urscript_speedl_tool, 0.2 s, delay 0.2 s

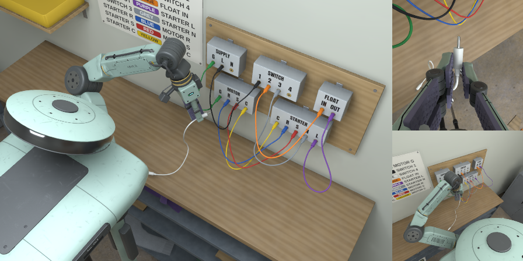R -11 1046 930, 29 95 -8, 40 -20 -89, 11. Base. Camera 1410, -1 77 64, 100 1 0

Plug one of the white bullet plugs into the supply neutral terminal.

speedl(in_tool([0.102, -0.007, -0.071, -0.13, 0.04, -1.00]), a=5)
rq_move(254)
set_base([0.000, 0.000, 0.00])
